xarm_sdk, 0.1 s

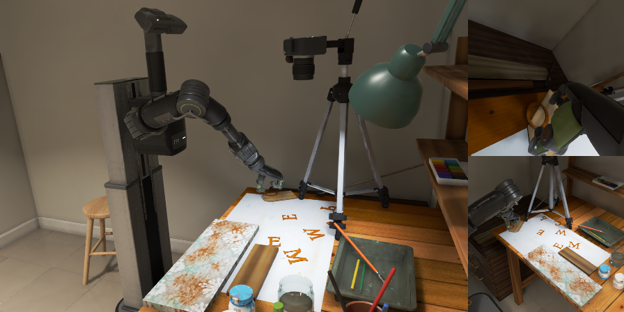R 459 78 777, 0 0 -100, 81 58 0, 33, tips 19 17 100, 19 83 99, 6 50 70, -12 46 63, -26 44 58. Camera 798 -1147 1310, -35 89 -29, 93 36 -5
arm.set_servo_cartesian([458.9, 78.0, 777.4, -179.8, 0.0, 125.6])
arm.set_gripper_position(336)
arm.move_thumb(18.6, 17.0, 99.5)
arm.move_index(18.6, 83.0, 98.7)
arm.move_middle(6.1, 49.5, 70.3)
arm.move_ring(-12.1, 46.3, 63.4)
arm.move_little(-25.6, 43.8, 57.9)

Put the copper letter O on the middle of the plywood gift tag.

arm.set_servo_cartesian([458.8, 79.4, 775.2, -179.7, 0.0, 125.4])
arm.move_thumb(18.7, 17.7, 99.1)
arm.move_index(19.1, 82.6, 98.3)
arm.move_middle(6.1, 49.6, 70.4)
arm.move_ring(-12.2, 46.2, 63.1)
arm.move_little(-25.5, 43.9, 58.0)
